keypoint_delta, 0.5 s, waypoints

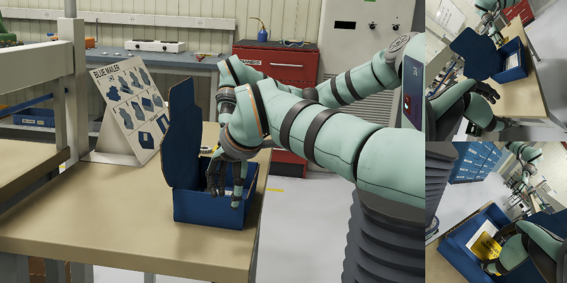R 52 343 1073, 0 100 1, -20 1 -98, 39, tips 13 12 104, 18 64 105, 3 64 105. L 38 314 714, -1 100 0, 46 0 -89, 40, tips 12 -13 105, 18 -66 105, 3 -66 105. Base. Camera 1255, 1 29 96, 100 -4 0

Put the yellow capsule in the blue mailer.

R491570472496500484502500512t502528493i499482496m500490498 L500500500502500496498500504t500500500i500501501m500500500 B500500500
